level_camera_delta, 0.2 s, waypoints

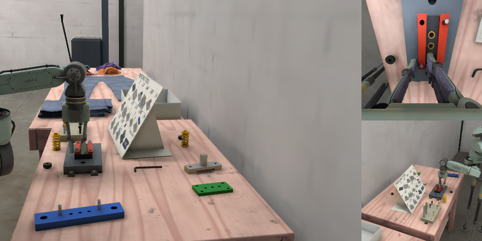R -327 432 1266, 0 100 0, 98 0 20, 23. Base. Camera 497, 1 25 97, 100 -4 0

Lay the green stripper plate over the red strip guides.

R500490500501500500540 B500501500
